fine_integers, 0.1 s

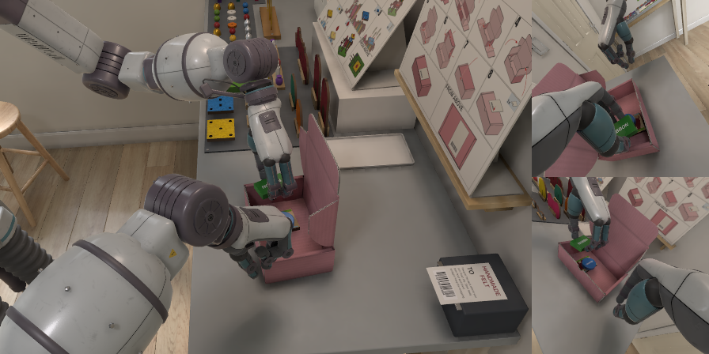R 563 -171 114, 0 0 -100, 89 46 0, 0, tips 21 45 154, 24 72 155, 8 54 93. L 597 51 98, 3 1 -100, -35 94 0, 38, tips 21 -27 153, 30 -85 155, 6 -84 155. Base. Camera 554 -675 775, 3 74 -67, 100 -7 -2
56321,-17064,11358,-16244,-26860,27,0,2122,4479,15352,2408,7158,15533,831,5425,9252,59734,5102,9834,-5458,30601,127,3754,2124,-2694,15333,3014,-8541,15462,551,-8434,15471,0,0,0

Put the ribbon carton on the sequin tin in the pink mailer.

56310,-17067,11352,-16235,-26853,5,54,2135,4441,15350,2399,7152,15532,828,5427,9264,61003,1653,9194,-3906,30872,45,2269,2203,-3482,15227,3001,-8098,15363,558,-8157,15401,-5,-5,-3
